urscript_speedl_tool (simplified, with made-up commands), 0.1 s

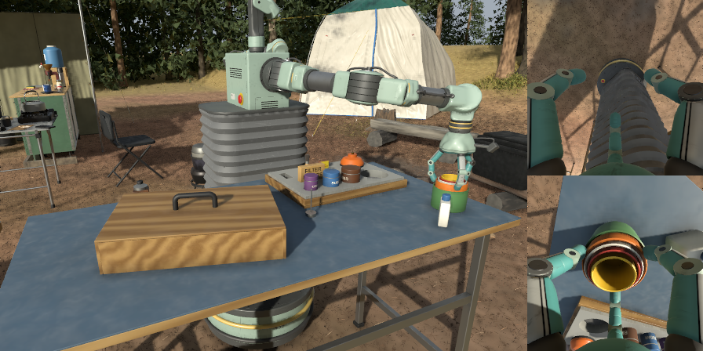R 559 375 1050, 0 100 0, -93 0 -37, 81, tips 0 -49 146, 41 24 146, -42 24 146. L 82 221 2014, 0 100 1, 99 0 11, 85, tips 0 51 147, 44 -26 146, -44 -25 147. Base. Camera 462, -1 32 95, 100 2 0

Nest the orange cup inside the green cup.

right: speedl(in_tool([-0.006, 0.002, 0.002, 0.00, 0.00, 0.00]), a=5)
right: rq_move(136)
right: set_thumb([0.000, 0.000, 0.000])
right: set_index([0.000, 0.000, 0.000])
right: set_middle([0.000, 0.000, 0.000])
left: speedl(in_tool([0.000, 0.000, 0.000, 0.00, 0.00, 0.00]), a=5)
left: rq_move(101)
left: set_thumb([0.000, 0.000, 0.000])
left: set_index([0.000, 0.000, 0.000])
left: set_middle([0.000, 0.000, 0.000])
set_base([0.000, 0.000, 0.00])
